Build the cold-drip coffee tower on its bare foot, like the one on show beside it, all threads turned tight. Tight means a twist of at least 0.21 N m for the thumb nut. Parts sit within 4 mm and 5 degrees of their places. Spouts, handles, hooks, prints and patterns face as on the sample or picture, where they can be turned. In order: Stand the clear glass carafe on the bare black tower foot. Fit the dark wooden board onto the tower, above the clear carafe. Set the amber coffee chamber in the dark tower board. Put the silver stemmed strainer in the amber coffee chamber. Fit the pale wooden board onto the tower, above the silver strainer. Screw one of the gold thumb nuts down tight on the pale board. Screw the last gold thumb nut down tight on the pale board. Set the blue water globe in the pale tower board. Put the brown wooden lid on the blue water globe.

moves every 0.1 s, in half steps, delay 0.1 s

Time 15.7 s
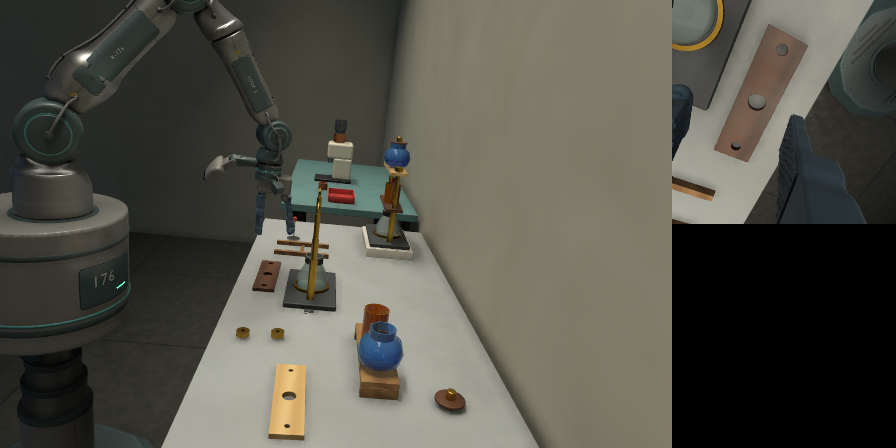C517 R462608568494600499401494486065e414465543

R484592549500520502500
R488582537502516502500
R493560523502510500500
R495542509502506500500
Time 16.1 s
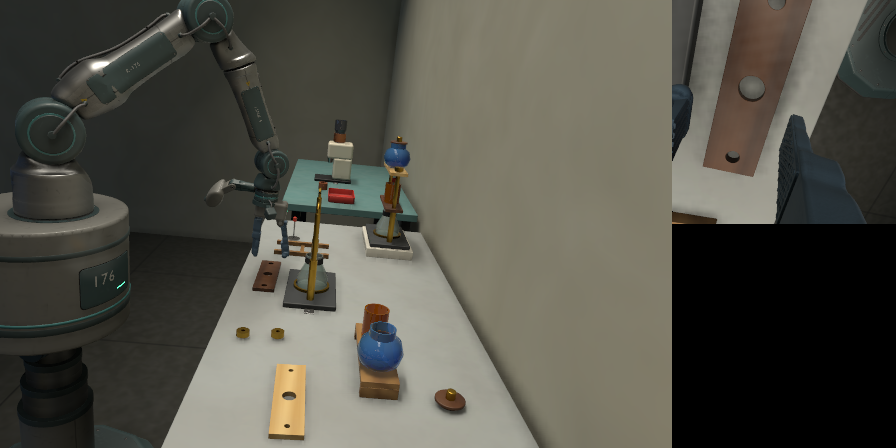C517 R459627577491600499400491500065e423478554

R498520504
hold
hold
hold
R500514500
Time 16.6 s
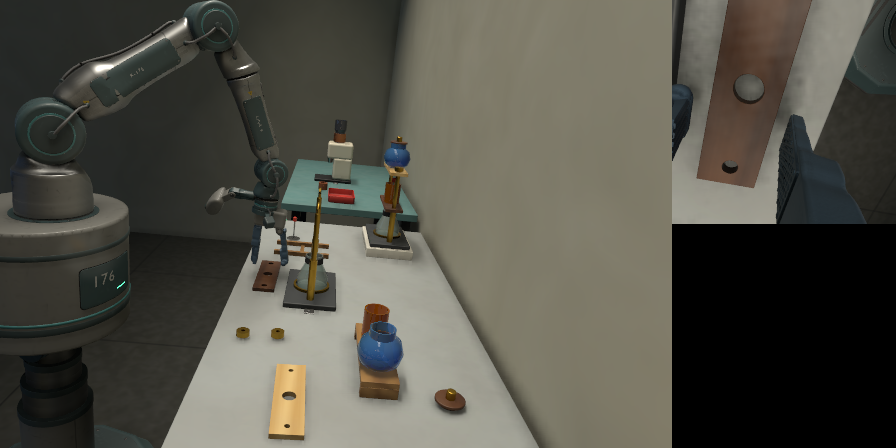C517 R459631578491600500400491501065e426483556

R504530500
R504536500
R502524500
R500510500
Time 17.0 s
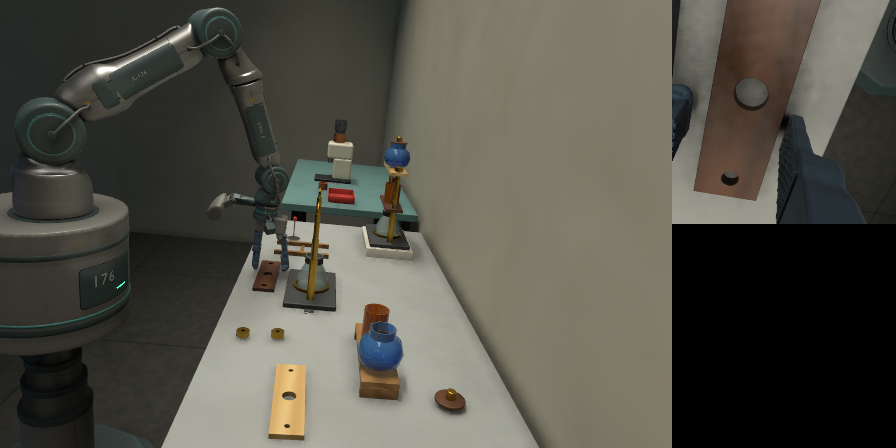C517 R460636578491600500400491501065e428487557

R498502498
hold
hold
hold
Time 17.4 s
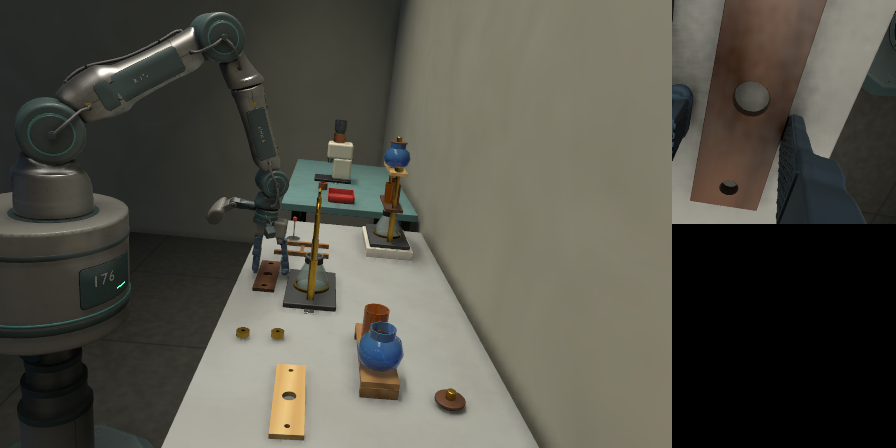C517 R460638578491600500400491501065e429488558

R498498500
R500500500
R500504500
R500506498
R500506498
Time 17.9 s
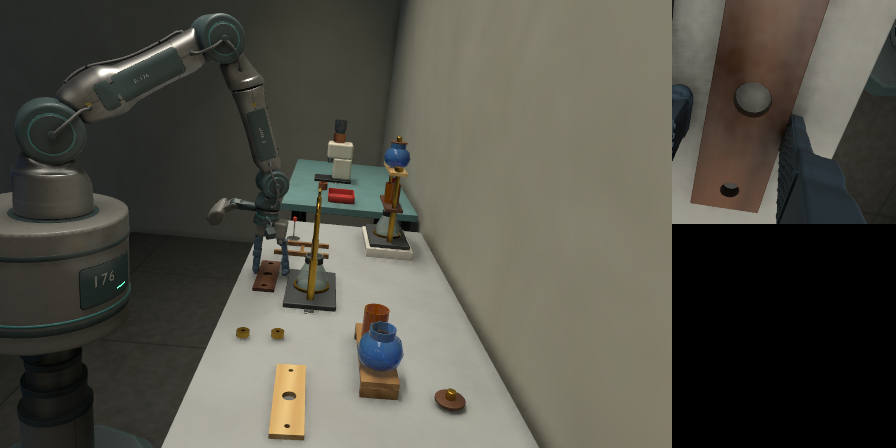C517 R460639578491600500400491501065e430489558

R498504500
R498498500
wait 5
R498498498500500500479
hold
